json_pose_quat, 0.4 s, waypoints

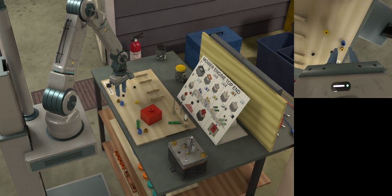R 394 229 809, 0 0 -100, -88 -47 0, 34. Base. Camera -26 -1170 1926, 29 73 -62, 93 -38 0
{"arm": {"position": [0.394, 0.229, 0.809], "rotation": [0.002, 0.858, -0.514, 0.002], "gripper": 0.034}, "base": [0.000, 0.000, 0.000]}

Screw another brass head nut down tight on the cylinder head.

{"arm": {"position": [0.385, 0.259, 0.779], "rotation": [-0.001, 0.860, -0.510, 0.001]}}
